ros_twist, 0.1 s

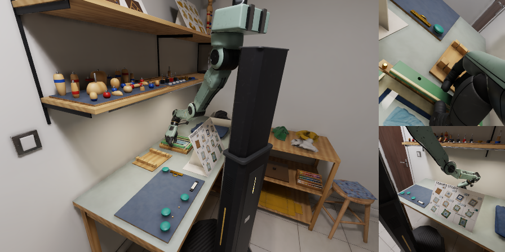R 559 -23 51, 0 0 -100, -44 90 0, 10, tips 23 35 129, 24 75 131, 8 54 76, -13 52 67. Base. Camera -497 704 741, 71 -60 -38, -64 -77 3

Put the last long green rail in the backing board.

twist: {linear: {x: 0.001, y: 0.001, z: -0.011}, angular: {x: 0.04, y: 0.02, z: -0.04}}
gripper: {position: 0.000}
thumb: {thumb_x: 0.000, thumb_y: 0.000, thumb_z: 0.000}
index: {index_x: 0.000, index_y: 0.000, index_z: 0.000}
middle: {middle_x: 0.000, middle_y: 0.000, middle_z: 0.000}
ring: {ring_x: 0.000, ring_y: 0.000, ring_z: 0.000}
cmd_vel: {linear: {x: 0.000, y: 0.000}, angular: {z: 0.00}}
